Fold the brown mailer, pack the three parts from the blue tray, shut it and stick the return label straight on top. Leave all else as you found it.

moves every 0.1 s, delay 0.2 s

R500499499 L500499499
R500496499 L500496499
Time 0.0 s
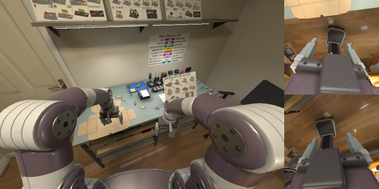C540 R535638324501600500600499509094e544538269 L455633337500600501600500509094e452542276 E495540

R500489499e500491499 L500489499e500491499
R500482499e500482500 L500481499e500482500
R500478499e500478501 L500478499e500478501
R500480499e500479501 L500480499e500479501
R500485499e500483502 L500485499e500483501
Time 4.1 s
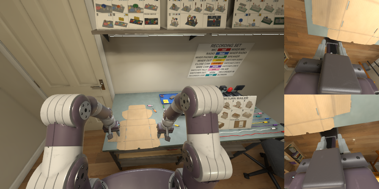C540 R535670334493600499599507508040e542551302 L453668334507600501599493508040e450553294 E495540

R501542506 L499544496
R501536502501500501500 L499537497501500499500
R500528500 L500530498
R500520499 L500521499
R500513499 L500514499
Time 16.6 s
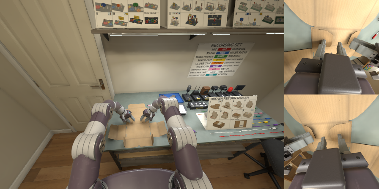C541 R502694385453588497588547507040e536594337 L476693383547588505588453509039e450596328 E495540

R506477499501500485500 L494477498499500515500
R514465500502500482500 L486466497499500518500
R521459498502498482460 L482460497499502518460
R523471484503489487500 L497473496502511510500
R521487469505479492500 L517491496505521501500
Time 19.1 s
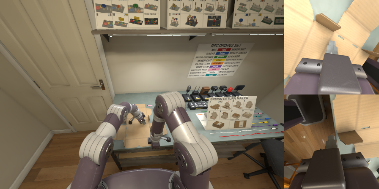C540 R521692325499600500492500600000e526566312 L506695378542591504541486410000e469597325 E495540

L499499499
hold
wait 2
R501499501 L500503499
R502499505500499500500 L500507499
R501500508 L500508500
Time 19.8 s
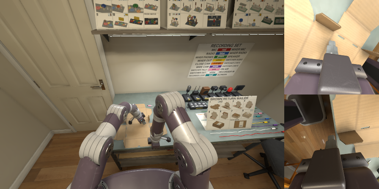C540 R521692325499600500492500600000e526566312 L506695378542591504541485410000e469597325 E495540

R499499511 L500505500
R499496511 L500505500
R499492511
R498490513500500500500
R498489515
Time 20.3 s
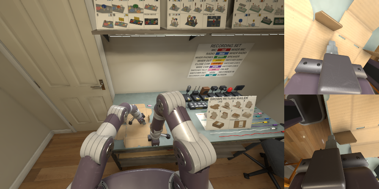C540 R522691330500600500491500600000e527566314 L506697379542591504541486410000e469599326 E495540

R498490516
R497490517
R497492519
R497493521
R497496521
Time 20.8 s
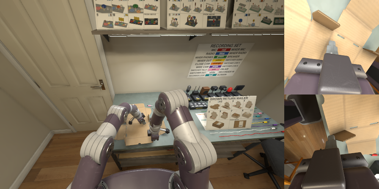C540 R521685336500600498491502600000e528563313 L506697379542591505541486410000e469599326 E495540

R497499521
R498502516
R498502509
R500498495
R501494480
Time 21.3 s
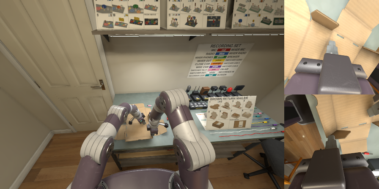C540 R520682345500600499491501600000e529563315 L506697379542591506541487410000e469599327 E495540

R501495466
R498501459
R482506471
R465508489500500500540
R458506505499500500540
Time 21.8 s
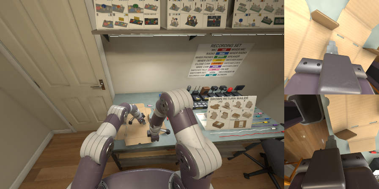C540 R519682331500600500491500600000e529559308 L506697379542591505541486410000e469599326 E495540

R461505513499500500540
R474511512500500501534
R488519507
R496525504
R499526502
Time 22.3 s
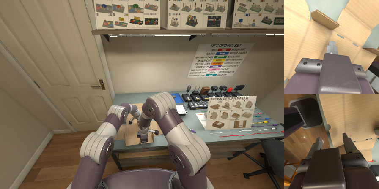C540 R502687334500600500491500600070e517564309 L506697379542591505541486410000e470599326 E495540

R500520503
R500512505
R499505506
R499499507
R499492508
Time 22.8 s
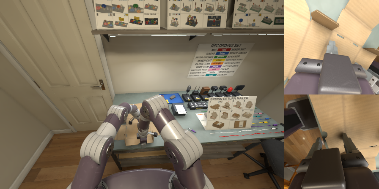C540 R502697336500600500491500600070e514574315 L506697379542591505541486410000e469599326 E495540

R499487509
R499485511
R499486512
R499488513
R499490513
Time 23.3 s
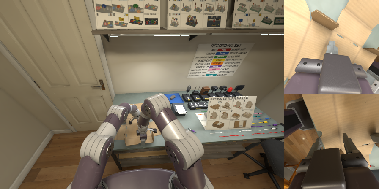C540 R501692341500600500491500600070e515572315 L506697379542591505541486410000e469599326 E495540

R499492507
R500494500500500500460
R500495498500500500460
R500497498500500500460
R500499499500500500465
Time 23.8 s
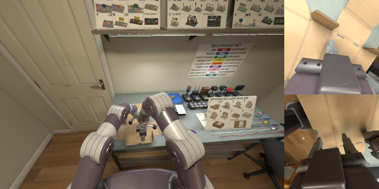C540 R501688345500600500492500600050e517570315 L506697379542591505541486410000e469599326 E495540

hold
hold
hold
R500502499
R500504499
hold
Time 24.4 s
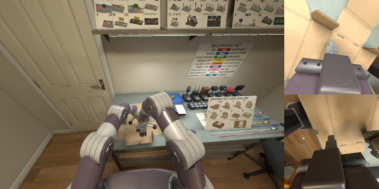C540 R501688345500600500492500600000e517569315 L506697379542591505541486410000e469599326 E495540

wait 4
R501499499
hold
R500499499
hold
hold
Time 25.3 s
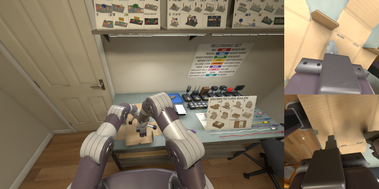C540 R501689344500600500492500600000e517570315 L506697379542591505541486410000e469599326 E495540

R502501492500498500540
R504502485500497500540
R504502482500497500540
R504504483500498500534
R503512490
R501519497500499500500
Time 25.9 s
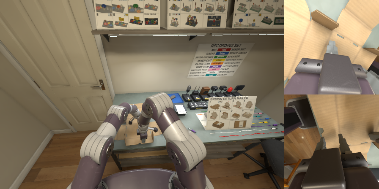C540 R502690339500600500488500599059e516569314 L506697379542591505541486410000e469599326 E495540

R500517502
R500511505
R499505507
R499499508
R499492507
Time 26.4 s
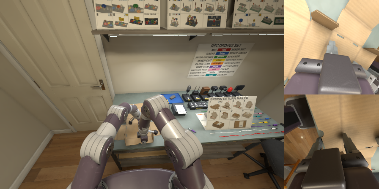C540 R502697339500600500487500599070e515574316 L506697379542591505541486410000e469599326 E495540

R499487508
R498485510
R498485512
R497487514
R497489515
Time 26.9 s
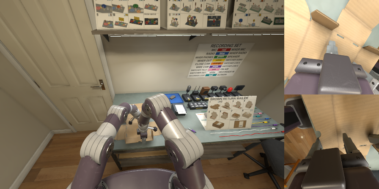C540 R502692343500600499487501599071e516573317 L506697379542591505541486410000e469599326 E495540

R498491510
R499493504501500500460
R500495500501500500460
R500497500501500500460
R500500501501500500468
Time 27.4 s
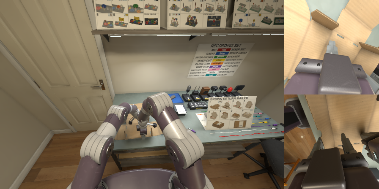C540 R501688347500600499487501599046e517570316 L506697379542591505541486410000e469599326 E495540

hold
hold
R500500499
R500502499
R500504499
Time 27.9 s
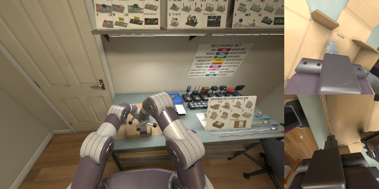C540 R501687347500600500487500599003e517570316 L506697379542591505541486410000e469599326 E495540

hold
hold
L495497498500504505540
L488490499501507510540
L475484504502508512540
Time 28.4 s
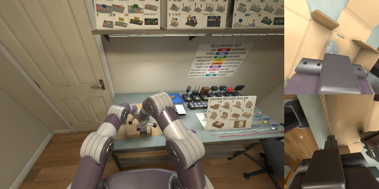C540 R501688347500600501487499599003e517570316 L506697379541591505540487409000e469599326 E495540

L463484508502508512540
L453490513501508512540
L447496514501508512517
L444500512501509513500
L445500507500509513500
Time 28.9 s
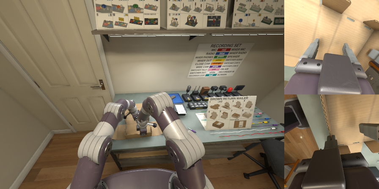C540 R501687347500600501487499599003e517570316 L488691382522598502528496404086e466594326 E495540

L452500502500508513500
L459499499500508512500
L470499497500505508500
L479499497
L489499498
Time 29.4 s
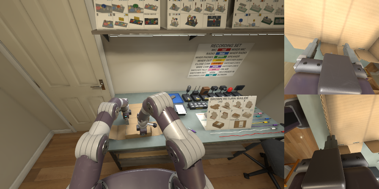C540 R501688347500600501487499599003e517570315 L464692384502600501514501401086e458595328 E495540

hold
hold
L500500500
L500500500500500500490
L499499499500501500500
L499498498499501500500
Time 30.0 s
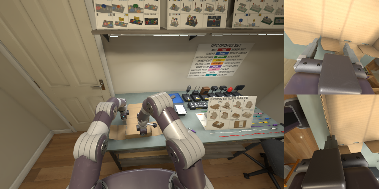C540 R501688347500600501487499599003e517570315 L460692384500600501513501401086e456594328 E495540

L500499495
L501499491
L502497488
L502496485
L501494486
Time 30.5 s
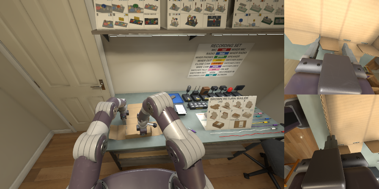C540 R501688347500600500487500599003e517570315 L460691382500600501512500401076e456593327 E495540

R500504500500502500500 L501492486
L501490486
L502490485
L502491482
L502492480
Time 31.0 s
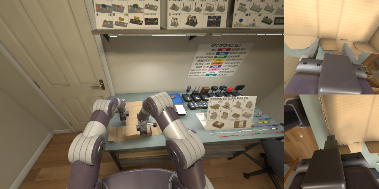C540 R501688346500600499485501599003e517570316 L460687377500600502512502401077e456585323 E495540

L502493478
L502496479
L501499484
hold
hold
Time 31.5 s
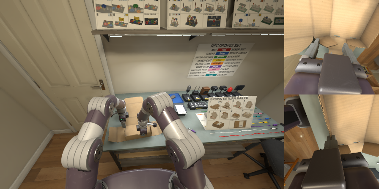C540 R501688347500600499485501599003e517570316 L461682370500600503512503401077e457577318 E495540

hold
L502501491498497500491
L504498485498494500500
L504498481
L502500481
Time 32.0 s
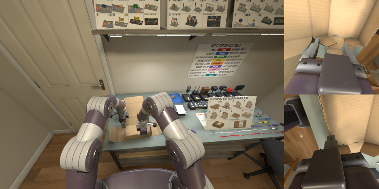C540 R501688347500600499485501599003e517570316 L461681368500600502514502401073e457576317 E495540

L502503482
L502505481
L502507482
L501508483
L501507487
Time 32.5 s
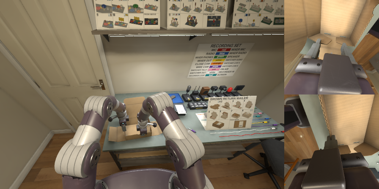C540 R501688347500600499485501599003e517570316 L463681360500600502517502402068e458572313 E495540

L501506491
L500505495
hold
hold
R500501501500503500517 L500504497498499500493
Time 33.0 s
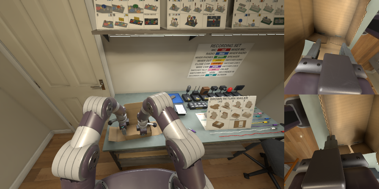C540 R501688347500600499485501599003e517570316 L464683355500600502517502402068e458571312 E495540

R500498501 L501505496
R500493501
R501487499501501500500
R504481500
R509478504500502500480
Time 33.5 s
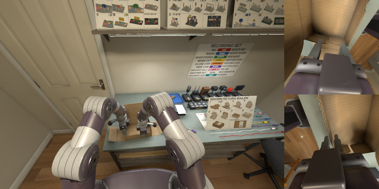C540 R501686347500600499487501599020e518568314 L464683354500600500518500402061e459571312 E495540

R521481514500512500500
R533487523500523499500
R540493529500529499500
R543498531500530499500
R545501530501529498500
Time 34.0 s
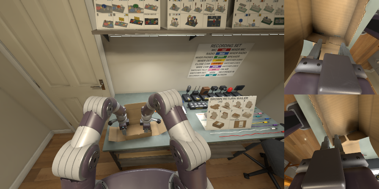C540 R510677353500600500504500600020e525564314 L464683354500600500518500402061e459571312 E495540

R547503527501529498500
R549506522501530498500
R551508517501530498500
R551511514502529498500
R548514512502529498500
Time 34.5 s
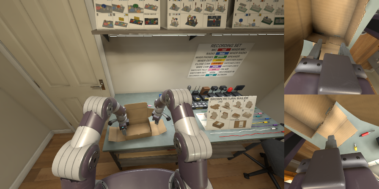C540 R534678367501600500555500583000e538568322 L464683354500600500518500402061e459571312 E495540

R536522508502530498500
R522528505502530498500
R510527502502529498500
R502521500502527499500
R499512499501518499500
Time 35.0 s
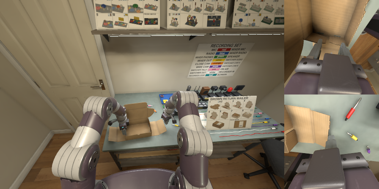C540 R555688373504600501590497543000e549577328 L464683354500600500518500402061e458571312 E495540

R499504499
hold
hold
R496503498
R492505496
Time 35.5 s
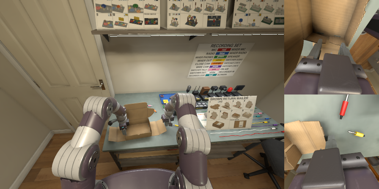C540 R556694373505600501598495518000e550581330 L464683354500600500518500402061e459571312 E495540

R489498495500501500500
R488488496
R485485496
R482486496
R480491496
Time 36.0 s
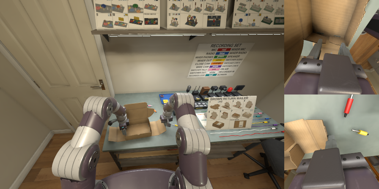C540 R552693372505600501598495517000e547580329 L464683354500600500518500402061e458571312 E495540

R480497496
R482502495
R483503496
R485499496
R486492497
